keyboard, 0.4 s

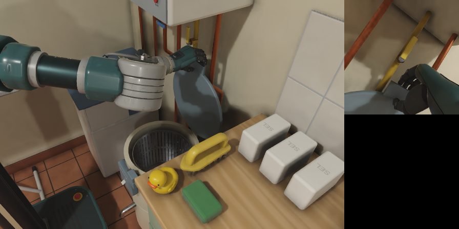R 86 511 837, 56 71 44, 62 -70 35, 30, tips 15 25 124, 21 70 125, 4 69 125, -13 70 122, -28 71 109. Camera 1480, 0 68 74, 100 0 0

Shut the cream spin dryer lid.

> a50 f9 s32 q1 x9 thumb 0 7 -2 index 0 -2 -1 middle 0 -2 -1 ring 0 2 0 little 0 -3 0
